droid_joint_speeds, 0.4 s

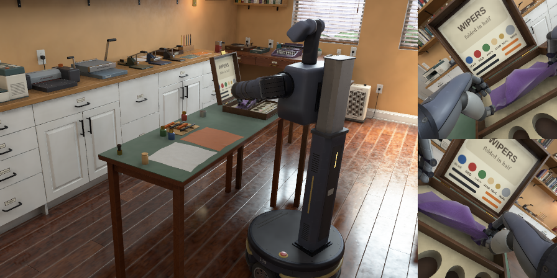R joints 60 55 -70 72 101 -21 -24, 697 -328 817, 34 22 -91, 85 34 40, 0, tips 15 37 125, 24 49 125, 5 48 126, -10 43 56, -22 42 51. L joints 73 -13 -90 66 16 -90 99, 619 -147 853, 35 2 -94, -90 -28 -34, 29, tips 14 -25 125, 21 -69 125, 4 -69 126, -13 -69 122, -27 -71 109. Torso joints 614. Base. Camera -1050 1497 1510, 72 -59 -37, -62 -78 3

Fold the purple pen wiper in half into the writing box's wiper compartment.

[0.04, 0.01, 0.01, 0.01, 0.00, -0.08, 0.02, 1.00, 0.000, 0.000, 0.000, 0.000, 0.000, 0.000, 0.000, 0.000, 0.000, 0.000, 0.000, 0.000, 0.000, 0.000, 0.000, 0.03, 0.00, 0.04, 0.03, 0.03, -0.06, -0.03, 0.64, 0.000, 0.009, 0.000, 0.000, -0.010, 0.000, 0.000, -0.008, 0.000, 0.000, -0.008, 0.000, 0.000, -0.009, 0.000, 0.000, 0.000, 0.000, 0.000]
